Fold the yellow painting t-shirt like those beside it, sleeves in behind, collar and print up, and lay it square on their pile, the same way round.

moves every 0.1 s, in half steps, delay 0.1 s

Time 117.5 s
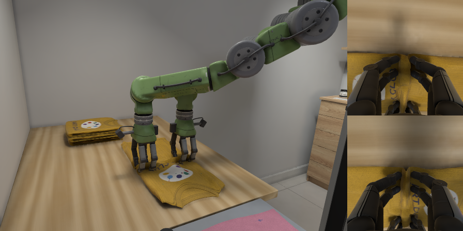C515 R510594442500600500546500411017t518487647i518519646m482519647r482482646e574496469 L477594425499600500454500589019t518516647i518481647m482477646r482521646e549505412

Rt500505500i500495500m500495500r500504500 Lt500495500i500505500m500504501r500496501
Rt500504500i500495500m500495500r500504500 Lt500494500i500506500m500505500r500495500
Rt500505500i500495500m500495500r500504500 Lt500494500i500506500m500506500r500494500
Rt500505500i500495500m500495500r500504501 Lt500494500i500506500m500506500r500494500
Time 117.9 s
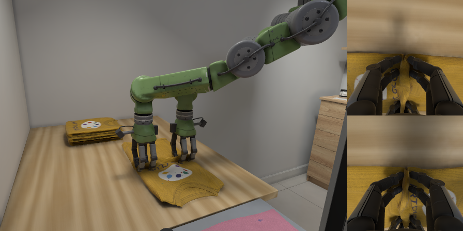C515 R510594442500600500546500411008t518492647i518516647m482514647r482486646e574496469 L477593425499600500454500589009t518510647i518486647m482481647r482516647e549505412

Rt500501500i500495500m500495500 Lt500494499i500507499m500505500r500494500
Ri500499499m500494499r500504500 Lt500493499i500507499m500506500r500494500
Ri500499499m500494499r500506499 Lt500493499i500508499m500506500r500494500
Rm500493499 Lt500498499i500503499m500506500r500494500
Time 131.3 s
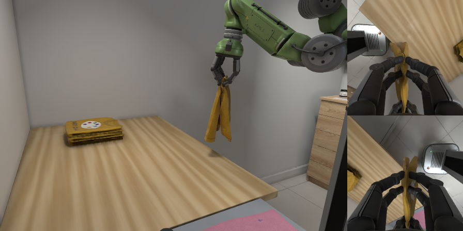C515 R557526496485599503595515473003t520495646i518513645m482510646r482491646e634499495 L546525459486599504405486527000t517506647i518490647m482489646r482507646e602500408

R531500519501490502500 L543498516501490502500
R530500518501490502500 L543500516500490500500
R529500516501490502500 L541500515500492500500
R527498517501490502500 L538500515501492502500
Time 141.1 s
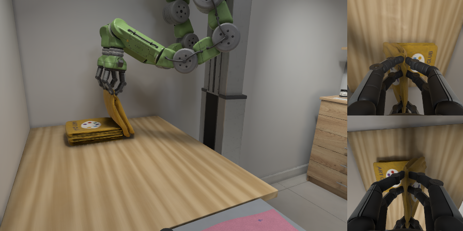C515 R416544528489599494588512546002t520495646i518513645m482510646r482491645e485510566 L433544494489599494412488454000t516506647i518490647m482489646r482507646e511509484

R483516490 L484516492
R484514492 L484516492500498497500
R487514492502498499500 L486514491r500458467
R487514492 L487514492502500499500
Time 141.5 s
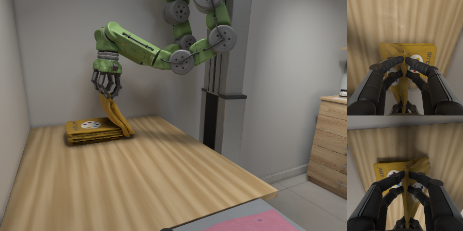C515 R412548526490599495588511546002t520495646i518513645m482510646r482491645e481511564 L429548492491599495412490454000t516506647i518490647m482489646r482507646e507510484

R489514491502500499500 L488512494
R491512494 L490512493502500499500
R492510496 L491512494
R492508496500498500500 L494510495
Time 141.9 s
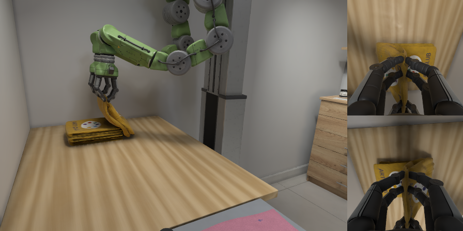C515 R409551524492600496588509546002t520495646i518513645m482510646r482491645e478511563 L427551490492600496412491454000t516506647i518490647m482489646r482507646e505511484

R498506497 L496504498
hold
R503498500500500500500
hold
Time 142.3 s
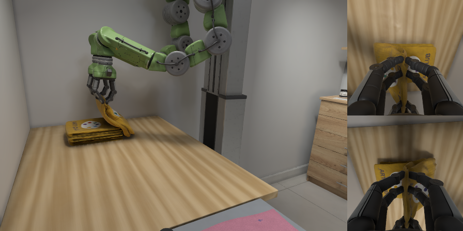C515 R408552524492600496588509546002t520495646i518513645m482510646r482491645e478511562 L426552490492600496412491454000t516506647i518490647m482489646r482507646e504511484

hold
hold
R502500499 L504500499
L503500498
R503500498
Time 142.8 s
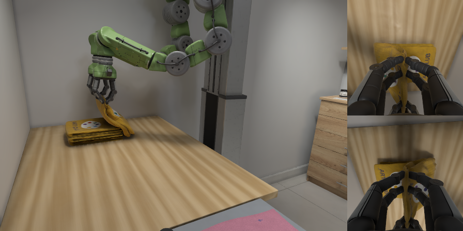C515 R408552523492600496588509546002t520495646i518513645m482510646r482491645e477511562 L426552490492600496412491454000t516506647i518490647m482489646r482507646e505511484

hold
hold
hold
R497502500 L499502498500498497500
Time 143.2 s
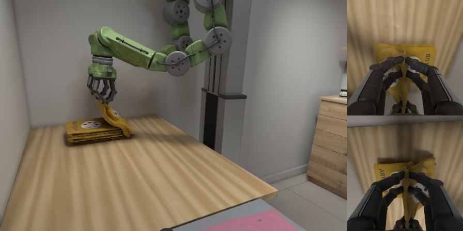C515 R408552523492600496588509546002t520495646i518513645m482510646r482491645e477512562 L426552489492600496412491454000t516506647i518490647m482489646r482507646e505511484

R493506497 L495508496
R489510495500500497500 L488510494
R488512494 L487512492502500499500
R487514492 L487514492
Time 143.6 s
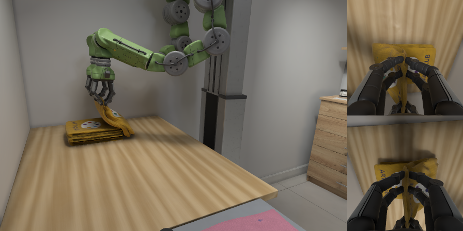C515 R406554522494600496589507546002t520495646i518513645m482510646r482491645e475512561 L424554488494600496412493454000t516506647i518490647m482489646r482506646e502511484

R486514491502498499500 L487514492502500499500
R486514491 L486516491
R484516492502500499500 L483516490502500499500
R481518491 L483518490
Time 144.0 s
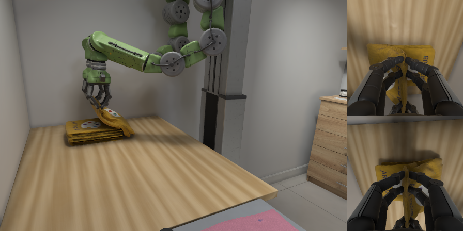C515 R403557521495600497588506546002t520495646i518513645m482510646r482491645e472512559 L420558487495600497411494454000t516506646i518490647m482489646r482506646e499512483

R480518490500500497500 L483520490500498497500
R480518490 L480518490500498497500
R480518490502498499500 L480518490502500499500
R480520490502498499500 L480520490502500499500
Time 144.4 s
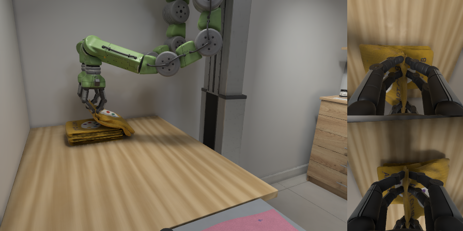C515 R398562518497600498589504546002t520495646i518513645m482510646r482491645e466511556 L415562484497600498411497454000t516506646i518490647m482489646r482506646e494512482

R482520488500500497500 L482520488502500499500
R482520488500500497500 L480520490502500499500
R480520490 L479520488500500497500
R480520490502500499500 L479520488500500497500
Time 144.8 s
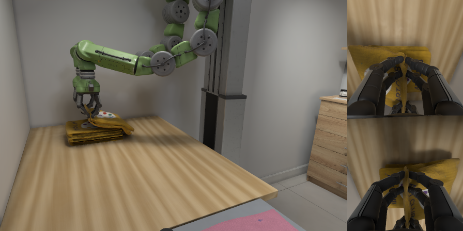C515 R394567516499600499589501546002t520495646i518513645m482510646r482491645e462510554 L411567482499600499411499454000t516506646i518490647m482489646r482506646e490512482

R480518490500500497500 L480520490502498499500
R480516490500498497500 L483518490503498498500
R480516490502498499500 L482516488
R480516490502500499500 L482514488502500499500
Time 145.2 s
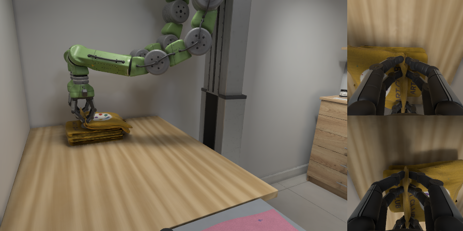C515 R389571514501600500588499547002t520495646i518513645m482510646r482491645e457508551 L407571480501600501412502453000t516506646i518490647m482489646r482506646e484510481

R480514490502500499500 L482514488500500497500
R483510490500500497500 L481512491
R483508490 L481510491502500499500
R483508493502500499500 L484508492502500499500
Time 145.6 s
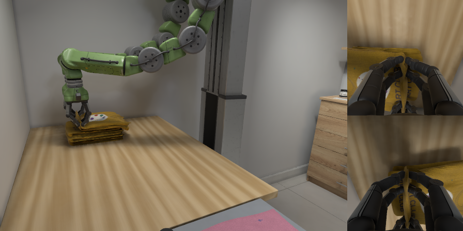C515 R384574511503600501589497546002t520495646i518513645m482510646r482491645e450504547 L402575477504600502411504454000t516506646i518490647m482489646r482506646e477508479

R484508492502500499500 L486506491502500499500
R487506492 L489506491
R490504493500498500500 L490504493
L495502496500498500500
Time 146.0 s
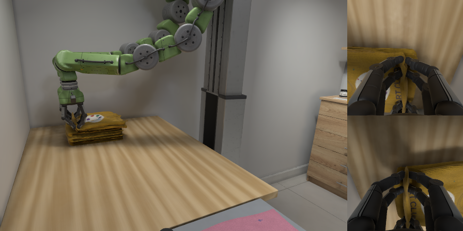C515 R381576509504600502588495546002t520495646i518513645m482510646r482491645e445501545 L399576475504600502411505454000t516506646i518490647m482489646r482506646e473505478

R500498500500500500500 L499500498
L502500499500500500500
hold
hold
R500500500 L500502500
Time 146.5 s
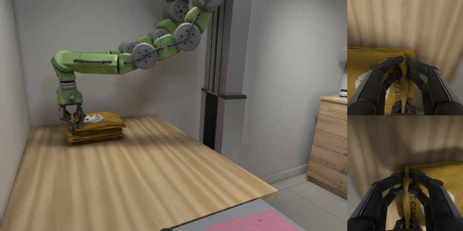C515 R381576509504600502589495546002t520495646i518513645m482510646r482491645e445500545 L398576475505600503412505454000t516506646i518490647m482489646r482506646e473505478

R499502498 L497502500499500498500
R496502498500500497500 L494502499
R496502498 L494502499
R494502499 L496504498502500499500
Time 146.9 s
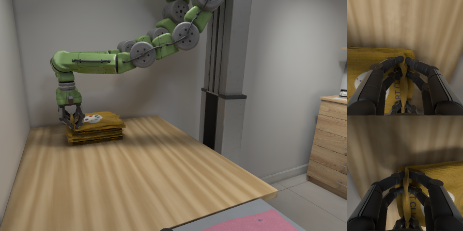C515 R380576509506600503589494546002t520495646i518513645m482510646r482491645e443499544 L398576475506600502412506454000t516506646i518490647m482489646r482506646e471504478

R494504499 L495504496
R494504499502498499500 L495506496
R494504499 L493506497499500498500
R494506499502500499500 L493508497
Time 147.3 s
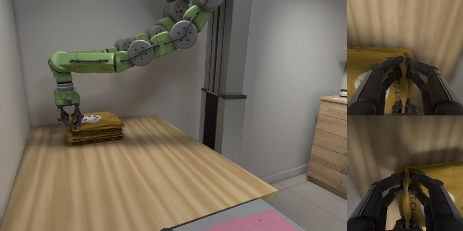C515 R379577508507600503588493546002t520495646i518513645m482510646r482491645e440496542 L396577474506600503411507454000t516506646i518490647m482489646r482506646e469502477

R494508499 L493508497502498499500
R494506499502500499500 L496508498502498499500
R496506501 L496510498
hold
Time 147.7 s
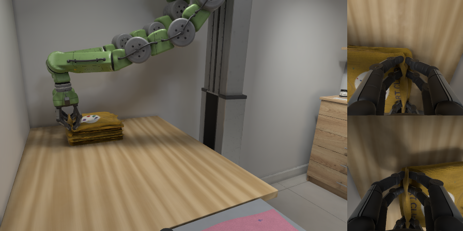C515 R377577508508600504588491546002t520495646i518513645m482510646r482491645e437491540 L395577474508600504412509454000t516506646i518490647m482489646r482506646e465500477

hold
R500506500
hold
hold
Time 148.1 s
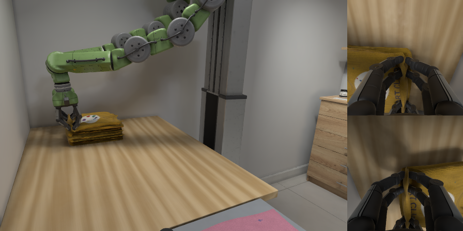C515 R377577508508600504588491546002t520495646i518513645m482511646r482491645e436491540 L395577474508600504412509454000t516506646i518490647m482489646r482506646e465499477

R498498501500500500500t498529480r500540470 L500502497497502500500i500544467m500542470r500459467
R498492501t498517489i500470483m500469481r500528482 L500496497t502481487i500531480m500530482r500471480
R497494502t498492499i500497497m500498496r500500497 L498496497498500501500t502506498i500503496m500502497r500501496
R498496501t498474501i500518501m500520500r500478501 L499496498t502525500i500480500m500480501r500524500
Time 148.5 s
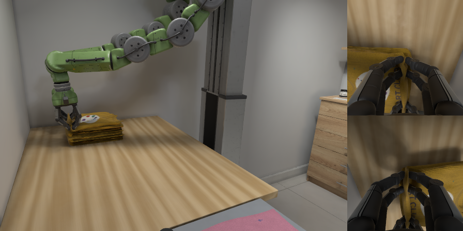C515 R377577508508600504588491546004t519493645i518512645m482511646r482491645e437491541 L394577474508600503411509455001t517508646i518491646m482489645r482507646e465499477

R500496500500500503500t499472501i500523501m500524500r500474501 L502496499t502527501i500474501m500476501r500528501
R502494499498500504500t500477500i500524502m500526501r500473501 L502496499498500504500t501523501i500473502m500474502r500528501
R503496500t500492500i500511501m500512501r500488501 L500496497t500508500i500488500m500481500r500512500
R500496500500500503500t500500501i500503500m500503500r500498500 L499498498t500501500i500497500m500487499r500502500
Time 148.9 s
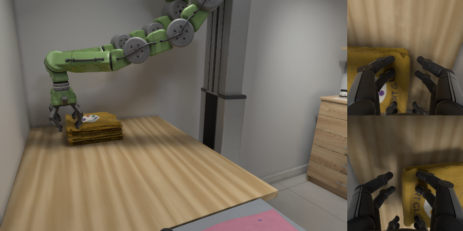C515 R375576507507600503588493546054t518464646i518534646m482535646r482464646e437492541 L393576473506600503411507454053t519535647i518466646m482464646r482536646e466500477

R499498498500500503500i500499500m500498500 L496498498500500503500i500501500
R496498498t500502500m500498500 L495498496m500499500
R496498498497500502500 L495498496498500504500t500499500m500505501
R496494498496500505500 L495496496496500505500m500508501
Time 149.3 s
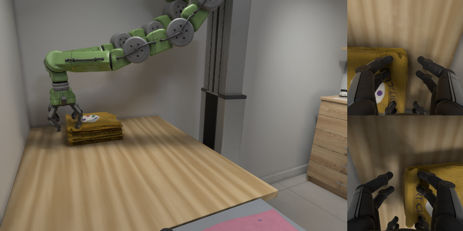C515 R374576506505600502589494546051t518467647i518534646m482534646r482466646e436490540 L392576472504600502411505454051t519534647i518466646m482459646r482533646e465500477

R499494498 L498496497m500507501
R498494497498500504500 L496494498498500504500m500505500
R496494498496500505500 L495494496498500504500
R497494500497500507500 L495496496498500504500
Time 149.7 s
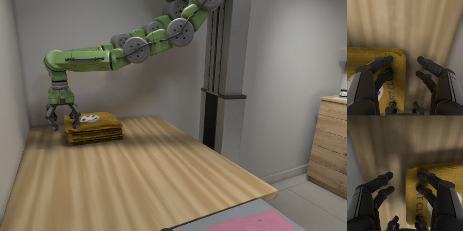C515 R372576505502600500589498546051t518467646i518534646m482534646r482466646e437492541 L390576471502600500411502454051t519533647i518466646m482466647r482533646e466500477

R496490498 L495492496496500505500
R496488498498500504500 L496490498496500505500
R496484498496500505500 L496486498499500506500
R500484500 L496482498499500506500
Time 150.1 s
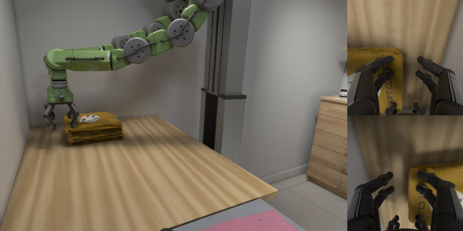C515 R371574505499600499589502546051t518467646i518534646m482533646r482466646e438493542 L388574471498600498411498454051t519533647i518466646m482467646r482533646e466500477

R500476500500500503500 L500476497
R503472500 L502472499
R506464501 L503464500
R507460503 L507462503
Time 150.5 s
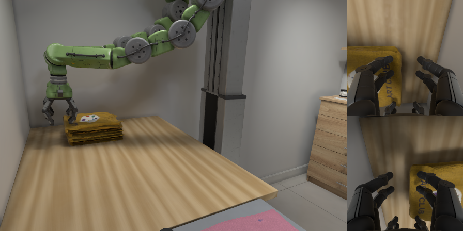C515 R370568504497600499589503546051t518467646i518534646m482533646r482466646e440494542 L388568470497600498411496454050t519533647i518466646m482467646r482533646e467500477

R508458504 L508460504
R511460505 L509460506
R512466506 L511466505
R512474506 L511472505
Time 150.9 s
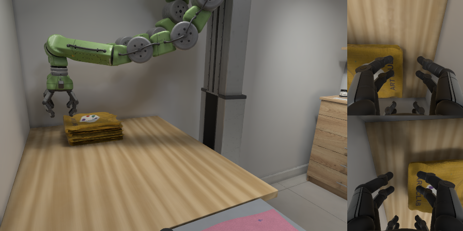C515 R371561505497600498589503546051t518467646i518534646m482533646r482466646e441494543 L389561471497600498411496454050t519533647i518466646m482467646r482533646e469499477

R508484504
L503494500
hold
L503498500
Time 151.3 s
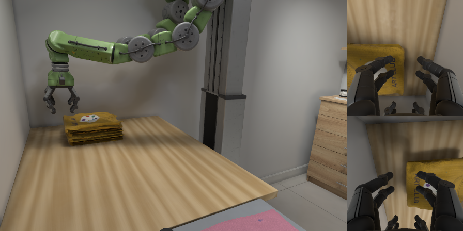C515 R372558505497600499589503546051t518467646i518534646m482533646r482466646e442495544 L390559471497600498411496454050t519533647i518466646m482467646r482533646e469499477

R504498502t500496500i500503500m500503500r500497500 L506496501t500503500i500497500m500497500r500503500
R514490505500504500500t500491500i500508500m500509500r500492500 L517490500500502500500t500509500i500492500m500492500r500508500
R526482508500508500500t500486500i500514500m500514500r500486500 L532484499502506499500t500514500i500486500m500486500r500514500
R534478510500510497500t500483500i500517500m500517500r500483500 L539478499502508499500t500517500i500483500m500483500r500517500
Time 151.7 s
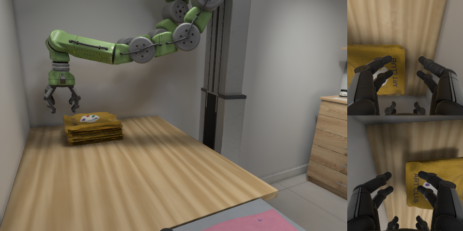C515 R374557506497600499590503544066t518459647i518540647m482541646r482460646e444496545 L393557471497600499410497456065t519541647i518460647m482460647r482540647e472500477

R538476512500510497500t500482500i500518500m500518500r500482500 L543474498500508497500t500518500i500482500m500481500r500519500
R538474512500514497500t500482500i500519500m500519500r500481500 L548474498500510497500t500518500i500481500m500481500r500519500
R541476512500516497500t500485500i500519500m500519500r500481500 L550474498500510497500t500519500i500481500m500481500r500519500
R542476514500516497500t500483500i500517500m500517500r500483500 L552474497502510496500t500514501i500483500m500483500r500517500
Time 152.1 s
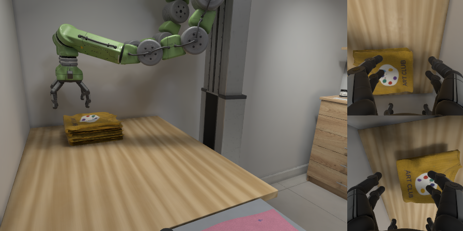C515 R382552509499600499594502535111t518437647i518563647m482563647r482437647e450499547 L402552471498600499407498462111t519564647i518437647m482437647r482563647e480502477

R545478514502518496500t500490500 L552476497502512496500t500508500
R549480514503520498500t500494500 L554480496500512497500t500506500
R551484513502522499500 L556486496499514498500t500503499i500499500
R552488514499524498500 L558488495499514498500t500501499
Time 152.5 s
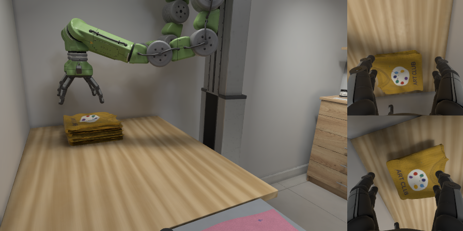C515 R392548512499600500598501520127t518426647i518574647m482574647r482426647e458502550 L413548470499600500404499471126t519575647i518426647m482426647r482574647e489503477

R553492516499526498500 L558490495500514497500
R553492516502528499500 L558492495500516497500
R553492516502528499500 L558492495499516498500
R555492515500530497500 L557492493499516498500
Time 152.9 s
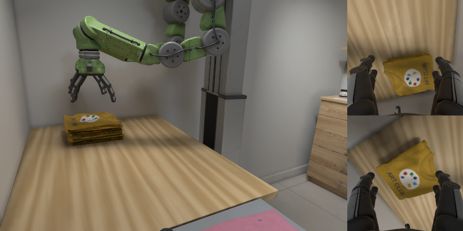C515 R403546515499600499600501500127t518426647i518574647m482574647r482426647e466505554 L426546469500600500402500482126t519574646i518426647m482426647r482574647e500503478

R555494515500532497500e541498520 L558494495502516499500e523500501
R554494513502532499500 L558494495502516499500
R554494513502532499500 L557494493500516500500
R557494513500534500500 L559496492499516498500
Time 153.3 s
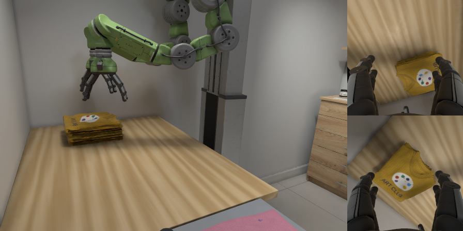C515 R414545518500600500597500477127t518426647i518574647m482574647r482426647e476506559 L438544468500600500400500494126t519574646i518426647m482426647r482574647e511504478

R555494515500536500500 L556494492499516498500
R552496514500536497500 L553494494499516498500
R551496513500534497500 L550496494500516500500
R550496511502534499500 L549496492500516500500
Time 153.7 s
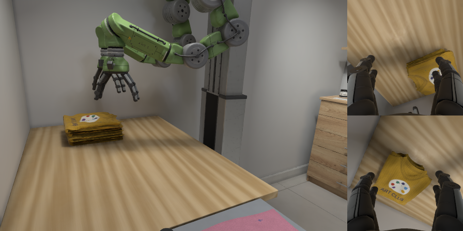C515 R426543521500600499588500452127t518426647i518574647m482574647r482426647e484508563 L449543466500600500400500506126t519574646i518426647m482426647r482574647e522503480

R549498509502536499500 L546496492499516498500
R546498509499536498500 L544496493499514498500e534502505
R544498510499534498500 L541498492500514500500e531508505
R541498510502532499500 L538500495502514499500e529504506
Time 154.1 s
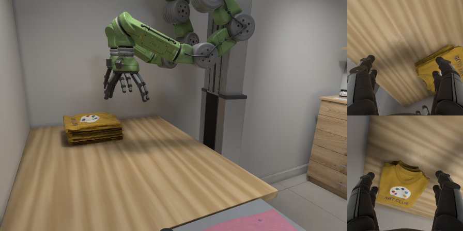C515 R435543523500600499572500431127t518426647i518574647m482574647r482426647e491509568 L458543464499600500401499517126t519574646i518426647m482426647r482574647e530504481

R540498508502530499500 L535500494500514497500e526500506
R536500506500528500500 L533498494499512498500e525502507
R534500505499528498500 L528498495500510500500e522502506
R529500506499526498500 L526500496500510500500e520500508
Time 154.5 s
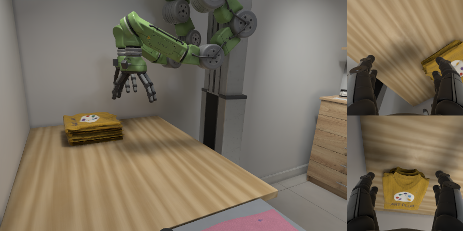C515 R443543524500600500555500417127t518426647i518574647m482574647r482426647e496509572 L465543463500600500403500526126t519574646i518426647m482426647r482574647e535504483

R525498507500522500500 L524500495499508498500
R515500504 L513500498499506498500
hold
hold
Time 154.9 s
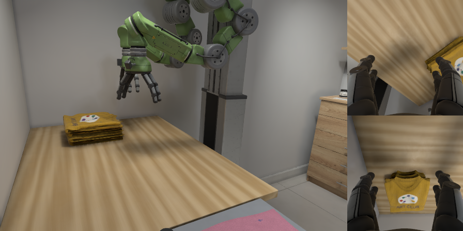C515 R446543525499600500547500412127t518426647i518574647m482574647r482426647e499509574 L468543462500600500405500530126t519574646i518426647m482426647r482574647e538504483

hold
hold
hold
L503498500
hold
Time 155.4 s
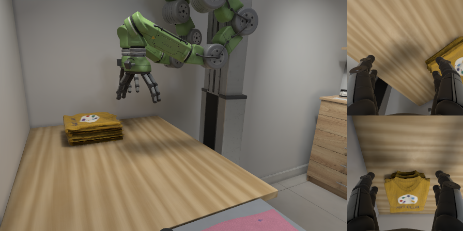C515 R446543525500600500547500412127t518426647i518574647m482574647r482426647e499509574 L467543462500600500405501530126t519574646i518426647m482426647r482574647e538504483

hold
R503500500
hold
hold
R501498502500502500500
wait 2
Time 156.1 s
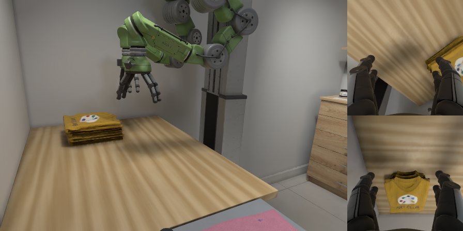C515 R446543525500600500547500412127t518426647i518574647m482574647r482426647e499509574 L468543462500600500405501530126t519574646i518426647m482426647r482574647e538504483

hold
hold
hold
hold
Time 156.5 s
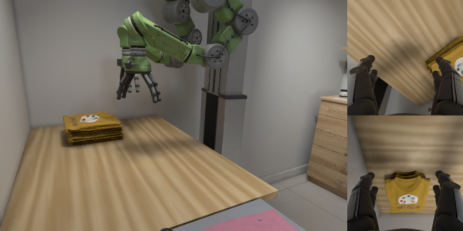C515 R446543525500600500546500411127t518426647i518574647m482574647r482426647e499509574 L468543462500600500405501530126t519574646i518426647m482426647r482574647e538504483

done
